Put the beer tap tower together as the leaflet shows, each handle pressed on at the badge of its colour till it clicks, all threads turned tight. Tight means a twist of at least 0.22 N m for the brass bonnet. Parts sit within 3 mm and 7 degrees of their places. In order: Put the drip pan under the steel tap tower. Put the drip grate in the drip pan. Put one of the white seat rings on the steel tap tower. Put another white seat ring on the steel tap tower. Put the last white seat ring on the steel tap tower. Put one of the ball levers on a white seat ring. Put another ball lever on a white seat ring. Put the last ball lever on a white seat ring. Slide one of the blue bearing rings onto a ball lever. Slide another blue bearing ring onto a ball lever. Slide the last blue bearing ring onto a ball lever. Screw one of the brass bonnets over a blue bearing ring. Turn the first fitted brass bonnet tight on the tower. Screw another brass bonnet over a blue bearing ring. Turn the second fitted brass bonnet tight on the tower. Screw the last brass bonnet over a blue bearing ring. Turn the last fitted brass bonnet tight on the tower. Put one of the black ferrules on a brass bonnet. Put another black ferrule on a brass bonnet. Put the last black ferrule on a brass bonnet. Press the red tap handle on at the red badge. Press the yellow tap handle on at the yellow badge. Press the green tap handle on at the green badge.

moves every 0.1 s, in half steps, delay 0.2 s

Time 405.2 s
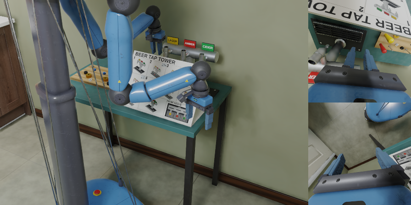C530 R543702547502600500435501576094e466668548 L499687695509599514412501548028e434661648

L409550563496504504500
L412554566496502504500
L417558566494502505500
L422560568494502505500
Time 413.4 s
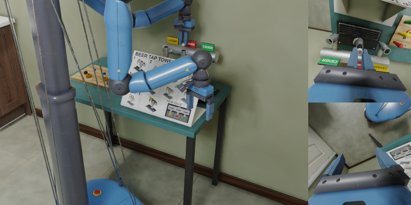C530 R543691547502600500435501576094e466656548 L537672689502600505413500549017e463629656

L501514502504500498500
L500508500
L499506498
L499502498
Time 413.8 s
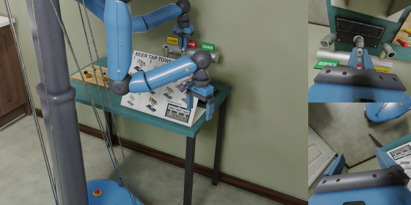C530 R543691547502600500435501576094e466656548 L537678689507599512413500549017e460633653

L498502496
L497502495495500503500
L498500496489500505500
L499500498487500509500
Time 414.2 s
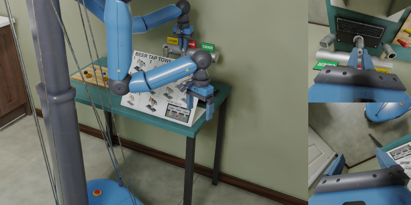C530 R543691547502600500435501576094e466656548 L537678689507599512413500549017e460634653

L500502500485500510500
L500500500489500505500
L500498500495500503500
hold
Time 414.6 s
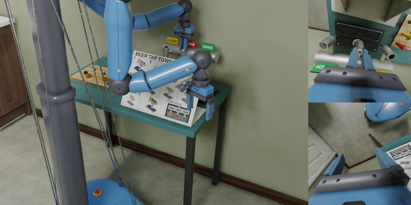C530 R543691547502600500435501576094e466656548 L537679689501600502413500549017e463629656

hold
L500500500500500500511
hold
hold
hold
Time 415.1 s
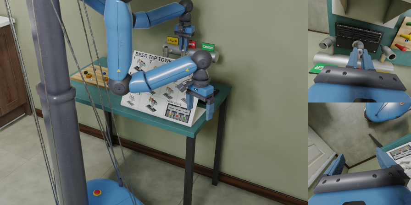C530 R543691547502600500435501576094e466656548 L537679689499600500413500549017e464628657

hold
hold
hold
hold
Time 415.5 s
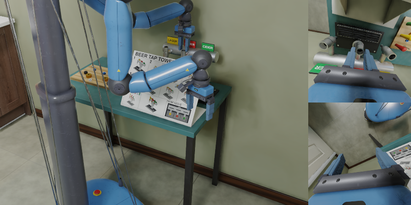C530 R543691547502600500435501576094e466656548 L537679688500600500413500549028e464628657

L487488502
L476476505502500499500
L457476508503498496500
L436482511504498498500
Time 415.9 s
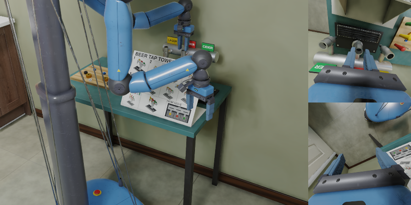C530 R543691547502600500435501576094e466656548 L535677689500600500413500549028e463629657

L412490517505498497500
L397498522507498496500
L389514524505500497500
L387526525504500498500
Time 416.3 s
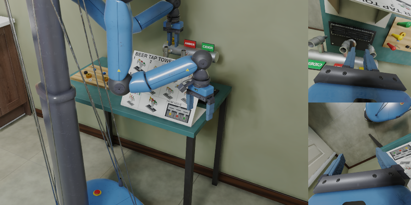C530 R543691547502600500435501576094e466656548 L523674691502600503412500548028e453638655

L390536526500500500500
L393540526
L395546527497500504500
L395548527497500504500
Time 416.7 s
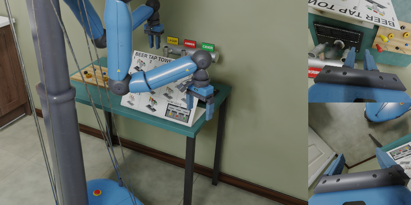C530 R543691547502600500435501576094e466656548 L499679697504600506412501548028e434649652

L400548527497502504500
L407544524
L423536520499500503500
L436530516
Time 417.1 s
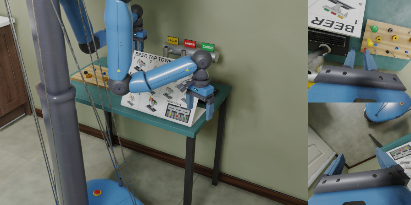C530 R543691547502600500435501576094e466656548 L473690703503600503413501549028e420654647

L437532518
L429536519499500503500
L416542524
L405546529
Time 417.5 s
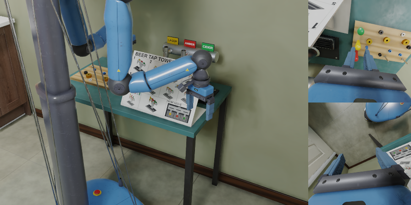C530 R543691547502600500435501576094e466656548 L460697707502600503413500549028e412655643

L399550530498500501500
L398550528
L398550528
L399552530499500503500
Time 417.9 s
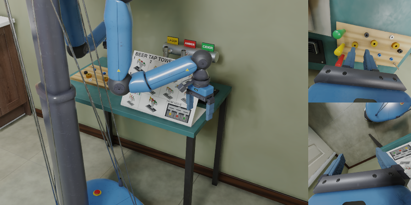C530 R543691547502600500435501576094e466656548 L437708714501600501413501549028e407656639

L405550529
L415546527
L430538521
L445532516
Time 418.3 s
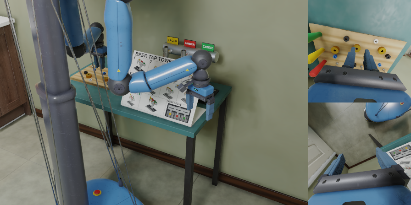C530 R543691547502600500435501576094e466656548 L418718719501600500413500549028e405656640

L456528515
L463526511498500501500
L475522508
L485516505
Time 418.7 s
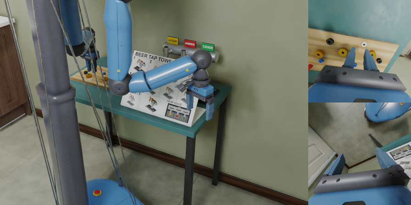C530 R543691547502600500435501576094e466656548 L404727723501600500413500549028e403656643

L493508504
L498504501
hold
hold
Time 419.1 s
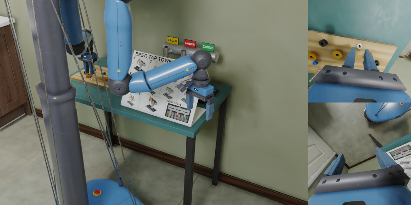C530 R543691547502600500435501576094e466656548 L401730724500600499413501549028e403655646

hold
hold
L499510498
L498522496501502502500
L498532496
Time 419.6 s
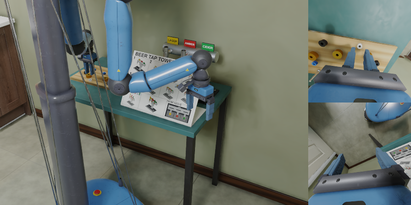C530 R543691547502600500435501576094e466656548 L401730724500600500413500549028e403655646

L499536498
L499532498
L500526500500500500472
L500514500
